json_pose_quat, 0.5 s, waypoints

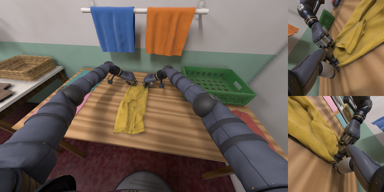R 720 62 16, 28 10 -95, 7 99 12, 1, tips 16 42 122, 21 58 124, 4 58 124, -12 54 122, -28 57 109. L 731 197 17, 35 -9 -93, -3 99 -10, 0, tips 16 -42 121, 21 -57 125, 4 -57 124, -12 -53 121, -27 -55 109. Base. Head 8 45. Camera 129 11 502, 70 10 -70, 14 -99 0
{"right": {"position": [0.720, 0.062, 0.016], "rotation": [0.140, 0.042, 0.988, 0.057], "gripper": 0.001, "thumb": [0.016, 0.042, 0.122], "index": [0.021, 0.058, 0.124], "middle": [0.004, 0.058, 0.124], "ring": [-0.012, 0.054, 0.122], "little": [-0.028, 0.057, 0.109]}, "left": {"position": [0.731, 0.197, 0.017], "rotation": [0.178, -0.022, 0.983, -0.049], "gripper": 0.000, "thumb": [0.016, -0.042, 0.121], "index": [0.021, -0.057, 0.125], "middle": [0.004, -0.057, 0.124], "ring": [-0.012, -0.053, 0.121], "little": [-0.027, -0.055, 0.109]}, "base": [0.000, 0.000, 0.000], "head": [0.138, 0.784]}

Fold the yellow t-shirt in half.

{"right": {"position": [0.714, 0.060, 0.045], "rotation": [0.146, 0.037, 0.987, 0.052], "gripper": 0.000, "thumb": [0.017, 0.051, 0.119], "index": [0.020, 0.051, 0.122], "middle": [0.004, 0.054, 0.123]}, "left": {"position": [0.724, 0.198, 0.045], "rotation": [0.182, -0.022, 0.982, -0.046], "thumb": [0.017, -0.049, 0.118], "index": [0.021, -0.049, 0.122], "middle": [0.004, -0.055, 0.123]}}
